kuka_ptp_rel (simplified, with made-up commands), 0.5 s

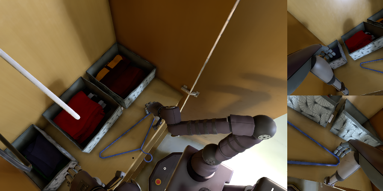R joints 2 -14 22 136 -48 45 66, 443 -211 921, -7 4 -100, 94 -32 -8, 86, tips 15 -8 140, 21 92 141, 4 92 140, -12 93 136, -27 96 121. L joints -9 -7 22 88 -34 69 28, 500 205 1196, 10 -1 -99, -99 -1 -10, 114, tips 15 24 137, 21 -109 141, 4 -109 140, -13 -110 136, -28 -111 118. Torso joints 333. Camera 322 110 1993, 21 -35 -91, -86 -50 0

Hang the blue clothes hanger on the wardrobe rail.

R: PTP_REL {A1 -3.42, A2 -3.82, A3 8.21, A4 3.06, A5 7.57, A6 11.80, A7 13.68}
R: GRIP(85.6)
